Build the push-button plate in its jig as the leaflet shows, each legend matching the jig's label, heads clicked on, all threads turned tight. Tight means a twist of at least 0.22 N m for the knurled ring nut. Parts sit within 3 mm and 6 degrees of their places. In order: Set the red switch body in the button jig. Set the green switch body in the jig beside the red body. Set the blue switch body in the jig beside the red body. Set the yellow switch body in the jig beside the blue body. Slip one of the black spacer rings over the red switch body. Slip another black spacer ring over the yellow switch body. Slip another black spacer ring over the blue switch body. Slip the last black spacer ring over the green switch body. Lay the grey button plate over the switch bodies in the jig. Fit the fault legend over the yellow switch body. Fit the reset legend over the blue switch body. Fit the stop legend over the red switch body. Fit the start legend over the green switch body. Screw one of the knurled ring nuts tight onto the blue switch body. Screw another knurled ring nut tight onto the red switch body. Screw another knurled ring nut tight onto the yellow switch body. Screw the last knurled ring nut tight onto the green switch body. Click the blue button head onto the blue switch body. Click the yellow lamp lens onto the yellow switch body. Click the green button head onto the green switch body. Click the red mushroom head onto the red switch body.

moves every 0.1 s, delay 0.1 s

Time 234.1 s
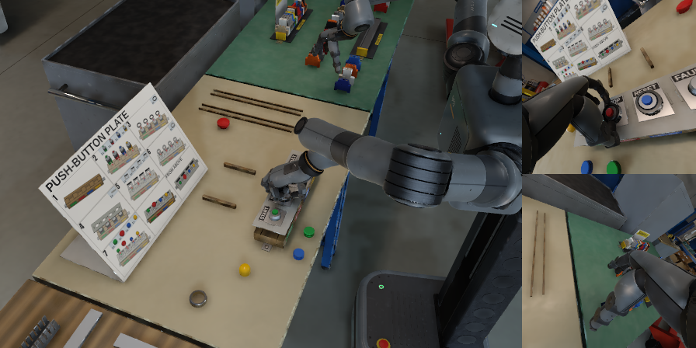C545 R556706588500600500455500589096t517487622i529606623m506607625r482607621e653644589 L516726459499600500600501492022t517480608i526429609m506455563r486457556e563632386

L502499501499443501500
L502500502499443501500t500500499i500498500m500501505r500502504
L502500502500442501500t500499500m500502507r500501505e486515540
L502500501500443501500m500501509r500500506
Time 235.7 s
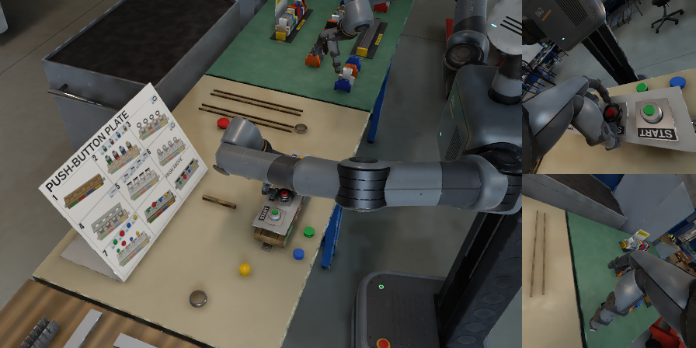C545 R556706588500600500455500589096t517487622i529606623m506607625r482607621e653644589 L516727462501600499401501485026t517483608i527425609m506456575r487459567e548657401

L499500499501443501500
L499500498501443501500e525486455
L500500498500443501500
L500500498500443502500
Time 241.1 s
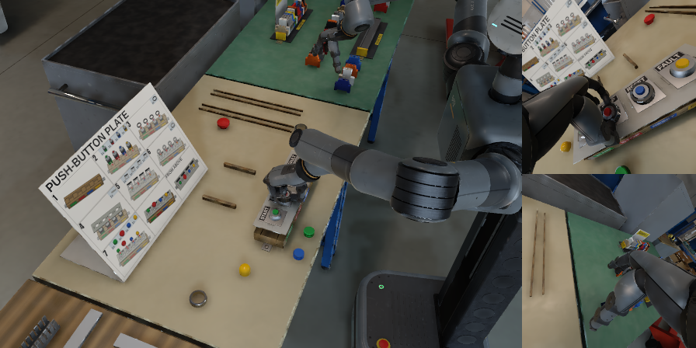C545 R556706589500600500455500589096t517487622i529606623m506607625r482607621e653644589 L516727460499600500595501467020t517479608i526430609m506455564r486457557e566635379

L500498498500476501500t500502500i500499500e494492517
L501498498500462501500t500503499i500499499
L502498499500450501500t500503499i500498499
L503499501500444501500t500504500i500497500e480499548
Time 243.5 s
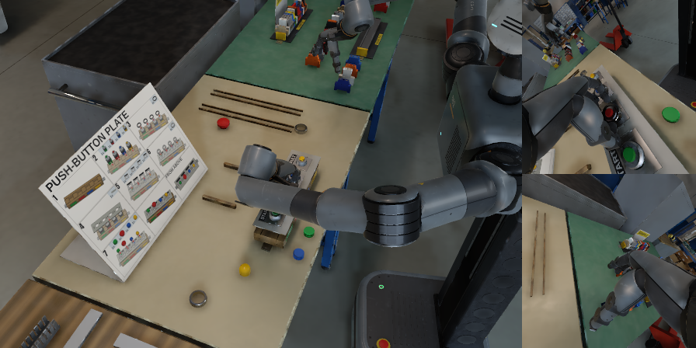C545 R556706588501600500455500589096t517487622i529606623m506607625r482607621e653644589 L515727461501600499465500406026t517483608i527425609m506457574r487460566e556653381

L500499498501445502500
L501500498501456501500
L501501500501470501500
L500501500500484501500
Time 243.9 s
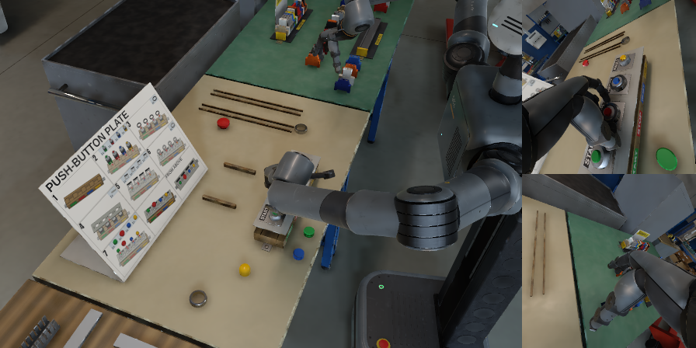C545 R556706588500600500455500589096t517487622i529606623m506607625r482607621e653644589 L515727460500600500531500405026t517483608i527425609m506457574r487460566e566643372

hold
hold
hold
hold
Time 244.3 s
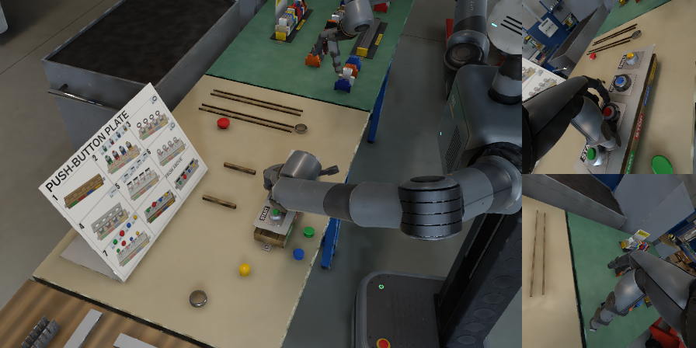C545 R556706588501600500455500589096t517487622i529606623m506607625r482607621e653644589 L515728460500600501544501410026t517483608i527425609m506457574r487460566e567639373

hold
Lt500495500i500505500
L500501500500501500500
L501501500500504500500i500505500
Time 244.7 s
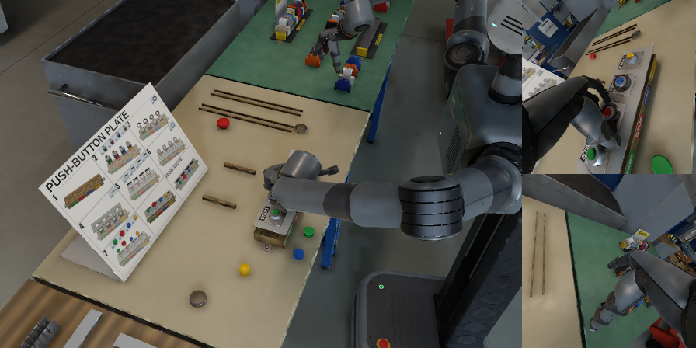C545 R556706588500600500455500589096t517487622i529606623m506607625r482607621e653644589 L515728460500600500543501410023t517481608i526427609m506457574r487460566e567639373

L500500501500509500500t500501500i500501500
L500500501500517500500t500495499i499506498m500500499r500500499
L500501501500527499500t501488497i499512495m500500497r500500497
L499501502500540499500t501483495i499515493
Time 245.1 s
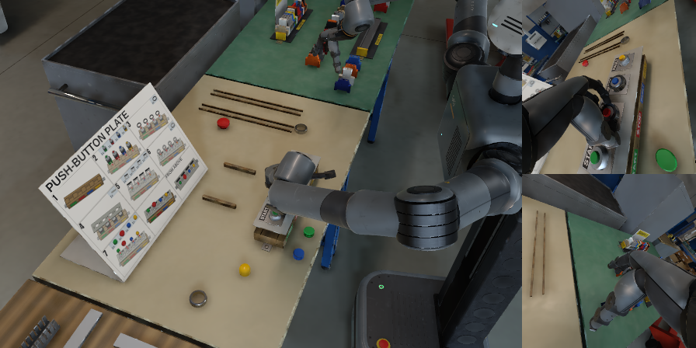C545 R556706588500600500455500589096t517487622i529606623m506607625r482607621e653644589 L516728460500600500526500403020t518480608i526430609m506457574r487460566e566644371

L499500502501552499500m500500497r500500497e477524520
L500500503501557499500t502483495i499516493m500500497r500500497
L500500504500558500500t502483495m500500497
L501500503500558500500m500500497r500500497
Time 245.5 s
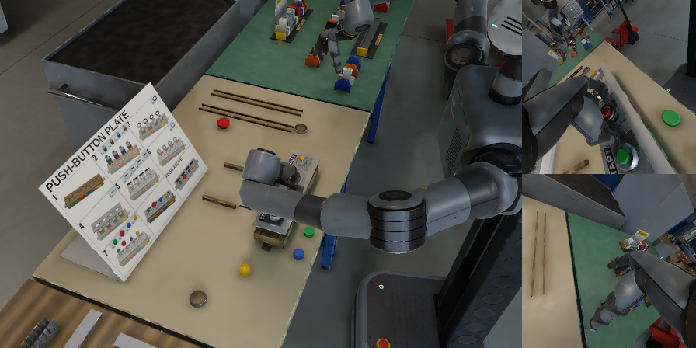C545 R556706588500600500455500589096t517487622i529606623m506607625r482607621e653645589 L516728461501600501453501412019t517479608i526430609m506457570r487460562e558654378

L502500503500559499500m500500497
L502500502499559499500m500500497r500499497
L502499502499558500500e488499550
L503499502499558500500m500500497r500499498
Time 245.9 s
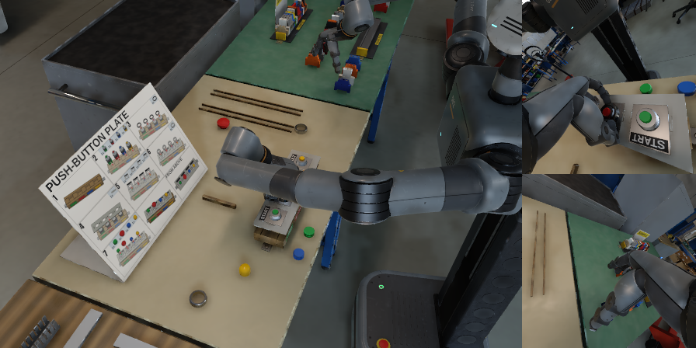C545 R556706588501600500455500589096t517487622i529606623m506607625r482607621e653644589 L516728461501600501402502479019t518479608i526430609m506457566r487459559e549659398

L503499501498558500500
L503499500498558500500
L503499500499556500500i499517492m500499499r500499499
L503499500499545500500e503483514
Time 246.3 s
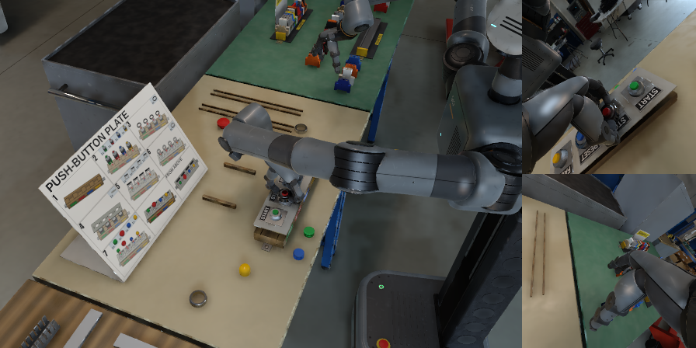C545 R556706588501600500455500589096t517487622i529606623m506607625r482607621e653645589 L517728461501600500414501551019t518479608i526430609m506457564r487458557e547656413

L502499500499532500500
L502499500499517500500
hold
L502499500499501501500
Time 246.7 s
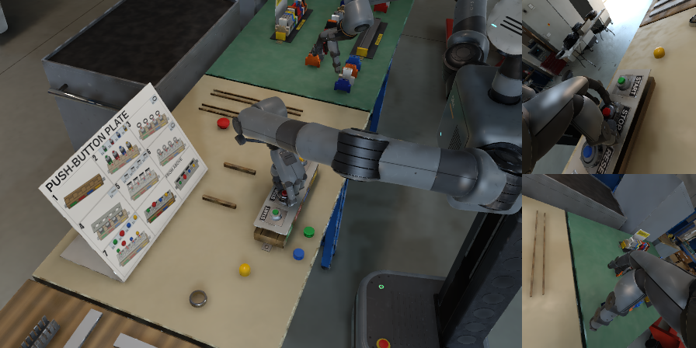C545 R556706588501600500455500589096t517487622i529606623m506607625r482607621e653644589 L517728461502600500449501586019t518478608i526430610m506456563r486458556e548651416

hold
L502499500499501501500t501481494i499520490
L502499500499506500500t501477491i498523487
L502499499499511500500t501476491m500499500
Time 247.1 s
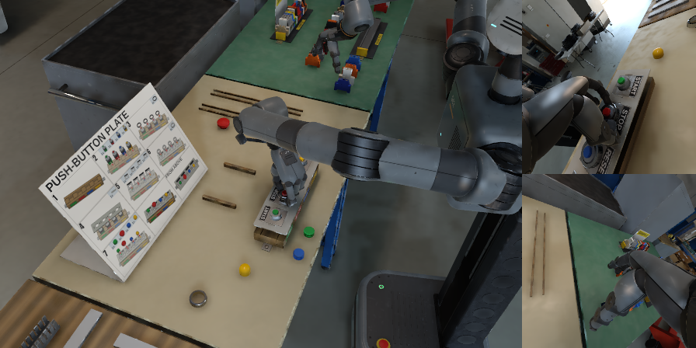C545 R556707588501600500455500589096t517487622i529606623m506607625r482607621e653644589 L517728461501600499451501587019t518479608i526430610m506456563r486458556e548650416

L502499499499518500500t502476491
L502499499499523501500
L503499498499525501500
L502499498499525500500
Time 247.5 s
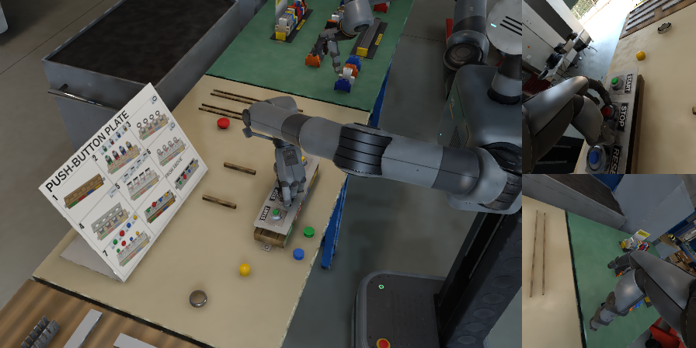C545 R556707589501600500455500589096t517487622i529606623m506607625r482607621e653644589 L517728461500600499476501597020t517478608i526430610m506455563r486458556e549648416

L501499498499526500500
L501499497500526500500
L501499497500526500500e506485493
L501499497499525500500
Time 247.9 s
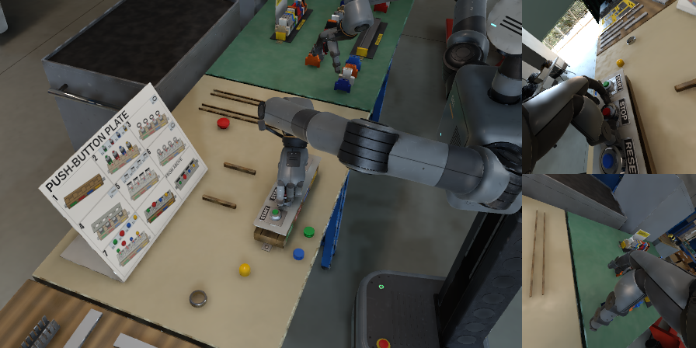C545 R556707589501600500455500589096t517487622i529606623m506607625r482607621e653644589 L517728460501600499513501599020t519479608i526430610m506455563r486458556e550643414

L501500499500495500500
hold
hold
L501501500
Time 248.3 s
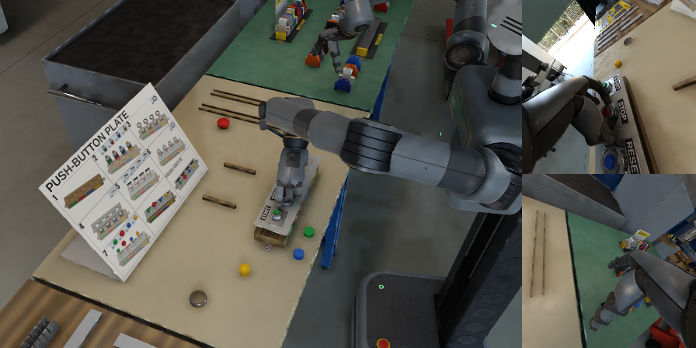C545 R556707588501600500455500589096t517487622i529606623m506607625r482607621e653645589 L517728460501600500513500599020t516479608i526431609m506455563r486458556e551642413

hold
L502501499500502501500
L501501499499506501500
L501501499499511502500
